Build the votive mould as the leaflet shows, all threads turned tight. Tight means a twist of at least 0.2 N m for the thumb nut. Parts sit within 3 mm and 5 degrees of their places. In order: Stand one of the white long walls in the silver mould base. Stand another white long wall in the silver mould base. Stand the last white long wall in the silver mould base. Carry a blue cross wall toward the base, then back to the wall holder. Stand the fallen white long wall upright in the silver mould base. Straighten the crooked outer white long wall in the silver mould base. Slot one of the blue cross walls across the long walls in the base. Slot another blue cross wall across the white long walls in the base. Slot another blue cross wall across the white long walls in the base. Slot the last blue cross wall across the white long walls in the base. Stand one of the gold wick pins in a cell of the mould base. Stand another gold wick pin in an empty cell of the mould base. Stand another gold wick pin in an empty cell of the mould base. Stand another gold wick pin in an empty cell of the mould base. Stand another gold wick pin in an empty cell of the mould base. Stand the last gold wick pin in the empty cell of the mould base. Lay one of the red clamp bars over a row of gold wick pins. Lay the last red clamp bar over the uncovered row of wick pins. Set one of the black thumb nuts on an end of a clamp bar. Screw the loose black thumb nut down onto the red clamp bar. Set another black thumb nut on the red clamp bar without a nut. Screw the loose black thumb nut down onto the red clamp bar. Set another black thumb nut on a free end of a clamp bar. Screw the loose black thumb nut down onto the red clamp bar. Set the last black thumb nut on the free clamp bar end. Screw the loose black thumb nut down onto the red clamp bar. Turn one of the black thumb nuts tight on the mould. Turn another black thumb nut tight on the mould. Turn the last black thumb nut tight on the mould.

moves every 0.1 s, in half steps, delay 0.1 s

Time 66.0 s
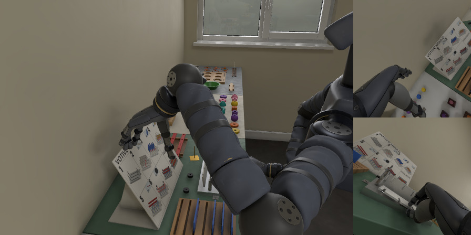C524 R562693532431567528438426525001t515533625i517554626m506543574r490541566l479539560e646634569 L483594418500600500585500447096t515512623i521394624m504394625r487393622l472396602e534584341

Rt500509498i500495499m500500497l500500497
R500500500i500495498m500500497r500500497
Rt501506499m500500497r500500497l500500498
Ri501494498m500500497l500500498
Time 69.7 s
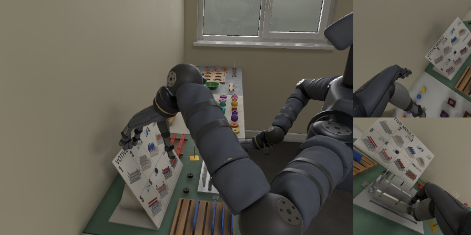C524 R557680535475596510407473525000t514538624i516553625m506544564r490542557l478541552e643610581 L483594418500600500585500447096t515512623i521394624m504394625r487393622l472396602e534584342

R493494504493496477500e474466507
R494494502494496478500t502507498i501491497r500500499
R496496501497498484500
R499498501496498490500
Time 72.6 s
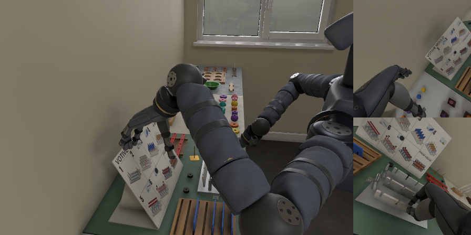C524 R556683536497600500404497529000t515538624i516553625m506544564r490542557l478541552e636606581 L483594418500600500585500447096t515512623i521394624m504394625r487393622l472396602e534584342

Rt500498500i500501500
Rt500497500i500502500
Rt500496500i499504500
Rt500493500i499509500m500500502r500500502l500500502
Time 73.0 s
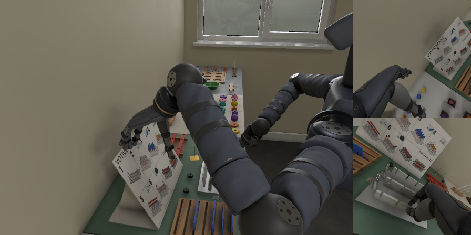C524 R556683536497600500404497529000t515535625i516555626m506544564r490542557l478541552e636606581 L483594418500600500585500447096t515512623i521394624m504394625r487393622l472396602e534584342

Ri499509500m500498504r500497503l501498503
Rm500499507r500498506l500499503
Rm500500505r500500504l501498503
Rm500501504r500500504l501498503
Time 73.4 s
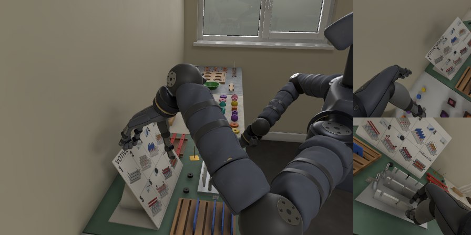C524 R556683536497600500404497529010t514529625i515564626m507543569r490540561l478540555e636606581 L483594418500600500585500447096t515512623i521394624m504394625r487393622l472396602e534584342

Rm500500502l501499503
Rm500500502r500500502
R500498500m500500502r500500502
Rl500500501
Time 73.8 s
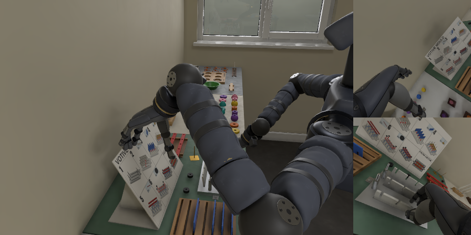C524 R556683536497600500404497529010t514529625i515565626m507543572r490540565l479539558e636606581 L483594418500600500585500447096t515512623i521394624m504394625r487393622l472396602e534584342

R501492501l500500501
R501480501l500500501
R497466500
R493456498499498499500e497472505
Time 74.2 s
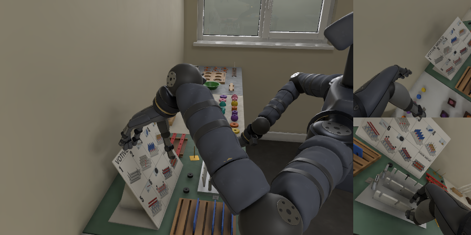C524 R556680536497600500404497529010t514529625i515565626m507543574r490540566l479539559e637604582 L483594418500600500585500447096t515512623i521394624m504394625r487393622l472396602e534584342

R476460500500496497500e483470505
R449472503500494497500e460478498
R420488504500490497500e437486489
R402500504500488497500e423490483
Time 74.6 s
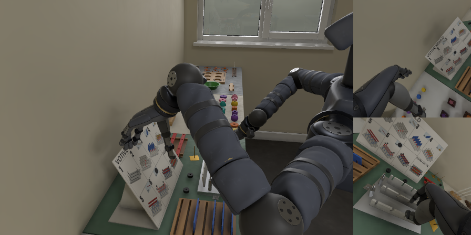C524 R548673537498600500403499526010t514529625i515565626m507543574r490540566l479539559e629599581 L483594418500600500585500447096t515512623i521394624m504394625r487393622l472396602e534584342

R404508503501490499500e425496479
R422512503501492499500
R449516503501494499500
R477520502
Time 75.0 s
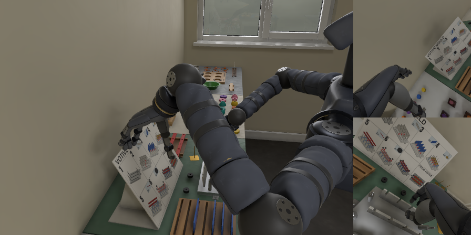C524 R530675538501600500402501519010t514529625i515565626m507543574r490540566l479539559e615599577 L482594418500600500585500447096t515512623i521394624m504394625r487393622l472396602e534583341

R496518501
hold
R501502501
hold
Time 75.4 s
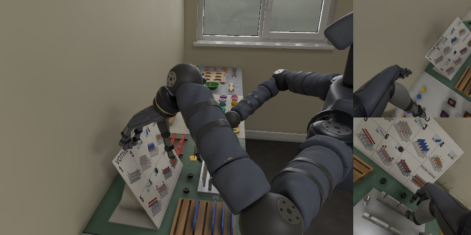C524 R528678538501600501402501518010t514529625i515565626m507543574r490540566l479539559e614600577 L483594418500600500585500447096t515512623i521394624m504394625r487393622l472396602e534583341

hold
R500506500
R500514500
R500522500499498501500
R500524500
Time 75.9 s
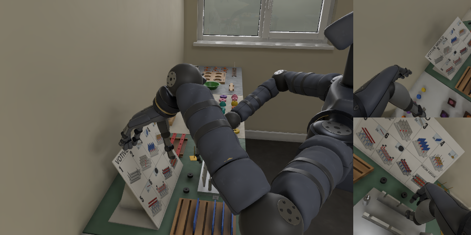C524 R528680538501600500402500518010t514529625i515565626m507543574r490540566l479539559e614602576 L483594418500600500585500447096t515512623i521394624m504394625r487393622l472396602e534583341

R501522501
R501518499t500505500i500494500
R503510500t500506500
R504502499t501506500i501493500
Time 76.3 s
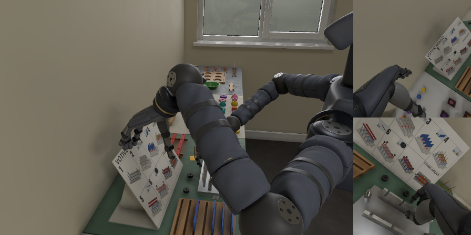C524 R529685538500600500402500517007t515531625i515562626m507543574r490540566l479539559e615605576 L483594418500600500585500447096t515512623i521394624m504394625r487393622l472396602e534583341

R507500499t500505500i501493500
R507500499t500505500i501493500
R506500500t500505500i501493499
R504498499i500496499
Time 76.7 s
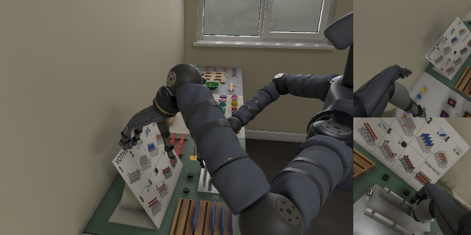C524 R530685538500600500402500518000t515537625i516555626m507543574r490540566l479539559e615605576 L483594418500600500585500447096t515512623i521394624m504394625r487393622l472396602e534583341

Rt501505498i501494498
Rt501508497i501492497m500500497r500500497l501501498
R500500500
Rt500509497i501491497m500500497r500500497l501500497
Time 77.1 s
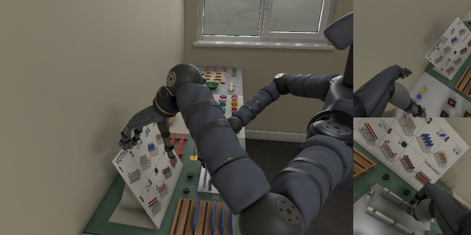C524 R530684538500600500402500518000t515537625i516553626m507543572r490540564l479539558e616605576 L483594418500600500585500447096t515512623i521394624m504394625r487393622l472396602e534583341

Rm500500497r500500497l500500498
Rm500500497r500500497l500500498
Rt500506498i501493498r500500498
Rt500502499i500498499m500500501r500500501l501500500
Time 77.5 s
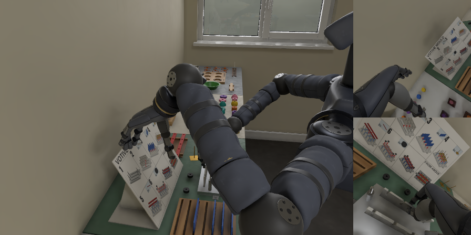C524 R530685538500600500402500518000t515538624i516553626m507544568r490540561l479540555e616605576 L483594418500600500585500447096t515512623i521394624m504394625r487393622l472396602e534583341

Rt500499500i500501500m500500502l500500501
Rt500498500i500502500
Rt500497500i499503500r500500501l500500501
Rt500496500i499504500
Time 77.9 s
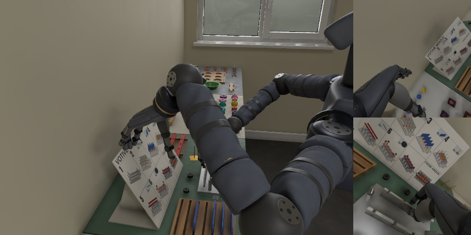C524 R530685538500600500402500518000t515536625i516555626m507543570r490540562l479540556e616605576 L483594418500600500585500447096t515512623i521394624m504394625r487393622l472396602e534583341

Rt500492500i499510500m500500502r500500502l500500502
Rt500495500
Rm500500502r500500502l500500502
Rm500500502r500500502
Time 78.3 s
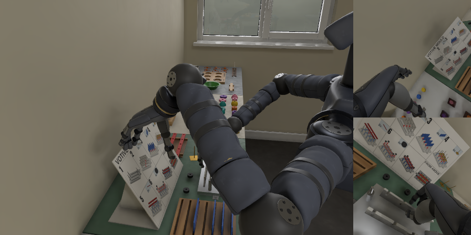C524 R530684538500600500402500518010t515529625i515564626m507544572r490540564l479539558e616605576 L483594418500600500585500447096t515512623i521394624m504394625r487393622l472396602e534583341

hold
Ri500500499m499500502l500500501
hold
R500498500
R500496500
R500486500
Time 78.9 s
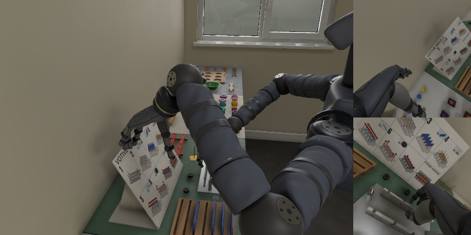C524 R530684538500600500402500518010t515529625i515564625m506544575r490540566l478539560e616605576 L483594418500600500585500447096t515512623i521394624m504394625r487393622l472396602e534583341

R500474500t500503500i500498501e498480504
R500460497t501504499i500498500m500500499e501470507
R499450490t501508498i501495498m500500497r500500497l501500498
R495452470t500502499i500497499m501500500r499500500l501500500
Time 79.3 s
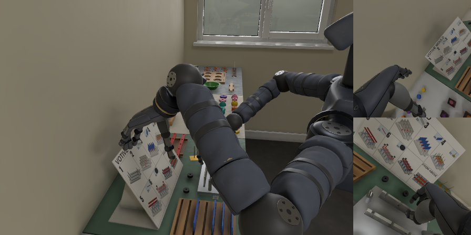C524 R530678537500600500402500518006t515532624i516563625m506544574r490540566l478539560e616600577 L483594418500600500585500447096t515512623i521394624m504394625r487393622l472396602e534584342

R489462446t500504499i500495499m500500499r500500499l500500499
R483474421m500500497r500501498l500500497
R480486405m500500497r500500497l500500497e434504465
R479492398t500495501i499504501m500500502r500500502l500500502e426506456
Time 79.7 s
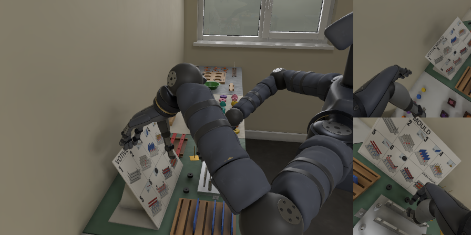C524 R527671524500600500402500517000t515536623i516557624m506544571r490540563l479539557e606599573 L483594418500600500585500447096t515512623i521394624m504394625r487393622l472396602e534584342

R479496398t500495502m500500502r500500502l500499503e427514448
R479500398m500500502r500500502l500500502e430520442
R479504398m500500501r500500501l500500501e430516436
R479506398
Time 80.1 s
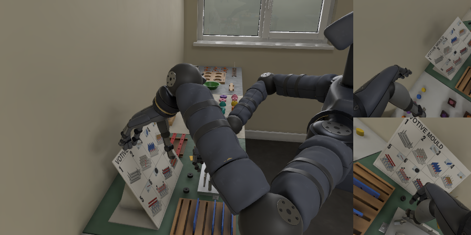C524 R522670503500600500402500517006t515532625i515561625m506544573r490540565l478539559e590602561 L483594418500600500585500447096t515512623i521394624m504394625r487393622l472396602e534584341

R480508400
R480514400
R481522407500502500500e451524421
R486532427
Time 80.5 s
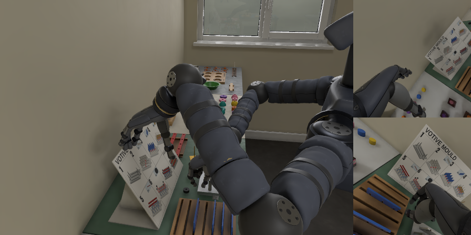C524 R518673481500600500402500518006t515531625i515561625m506544574r490540566l478539560e578608545 L483594418500600500585500447096t515512623i521394624m504394625r487393622l472396602e534584342

R490536450
R496536477
R500530494
R501518501
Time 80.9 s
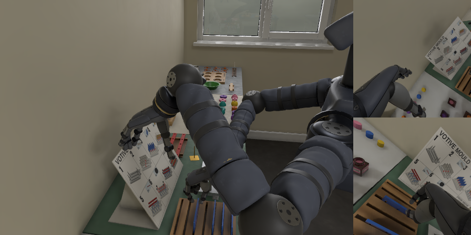C524 R515680472501600500402501519006t515531625i515561625m506544574r490540566l478539560e576613538 L483594418500600500585500447096t515512623i521394624m504394625r487393622l472396602e534584342

hold
hold
hold
R501510499501498501500
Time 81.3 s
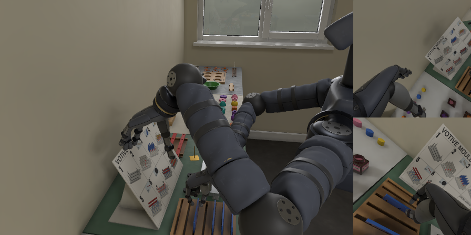C524 R516682472500600500402500518006t515531625i515561625m506544574r490540566l478539560e576613538 L483594418500600500585500447096t515512623i521394624m504394625r487393622l472396602e534584342

R501520499t500506500i500498501
R501526499500498500500t500507500i501497501
R500524500i501495500
R500514500t500506500i501493500
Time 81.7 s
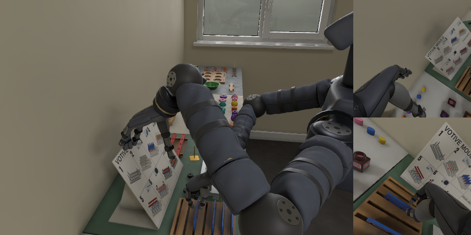C524 R516686472500600501401500517000t515537625i516559626m506544574r490540566l478539560e577616537 L483594418500600500585500447096t515512623i521394624m504394625r487393622l472396602e534584342

Rt499506500i500494500
R501500501t500502499
Rt501505498i501495498m500500499r500500499l501500499
Rt501505498m500500498r500501498l501500498
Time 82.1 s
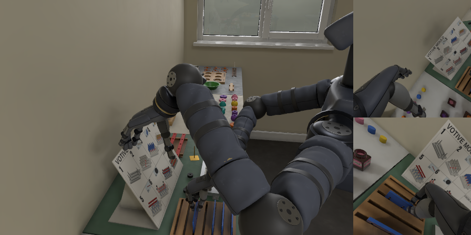C524 R516687472500600500401500517000t515539625i516556627m506544574r490540566l478539560e577616537 L483594418500600500585500447096t515512623i521394624m504394625r487393622l472396602e534584342

Rm500500497r500500497l501500497
R500492500m500500497r500500497e496490501
R500480500e496484504
R501462501500490500500e498472515
